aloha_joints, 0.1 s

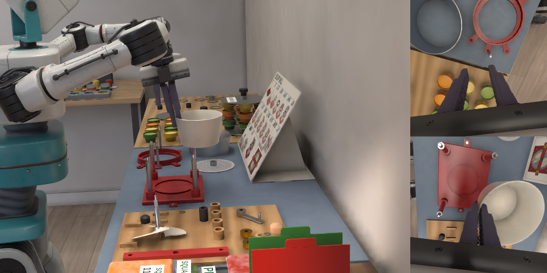R joints 112 22 -94 102 -79 91 2, 440 -58 211, 17 -4 -98, 96 -21 18, 5. L joints 116 60 -111 84 -78 93 -56, 490 409 178, 0 0 -100, -98 -21 0, 40. Torso joints 374. Base. Camera 150 -1562 571, 23 94 -26, 97 -25 -4
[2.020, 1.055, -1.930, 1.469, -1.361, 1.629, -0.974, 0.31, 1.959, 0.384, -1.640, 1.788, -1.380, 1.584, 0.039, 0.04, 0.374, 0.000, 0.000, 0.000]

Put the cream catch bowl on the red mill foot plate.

[2.020, 1.055, -1.930, 1.470, -1.361, 1.629, -0.973, 0.31, 1.951, 0.330, -1.633, 1.899, -1.377, 1.555, 0.202, 0.00, 0.373, 0.000, 0.000, 0.000]
